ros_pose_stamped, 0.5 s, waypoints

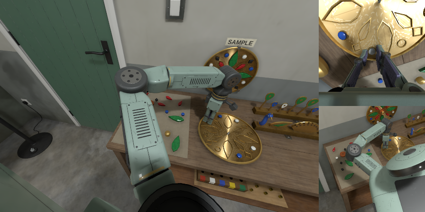R 711 -38 817, 0 0 -100, -97 23 0, 23. Base. Camera 231 33 1306, 65 29 -70, 41 -91 0
pose: {position: {x: 0.7110, y: -0.0383, z: 0.8168}, orientation: {x: 0.622, y: -0.783, z: -0.002, w: 0.000}}
gripper: {position: 0.0228}
base: {forward: 0.0000, left: 0.0000, turn_left: 0.000}

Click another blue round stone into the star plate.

pose: {position: {x: 0.6903, y: 0.1569, z: 0.8318}, orientation: {x: 0.610, y: -0.792, z: 0.001, w: -0.001}}
gripper: {position: 0.0299}
base: {forward: -0.0002, left: -0.0003, turn_left: 0.000}
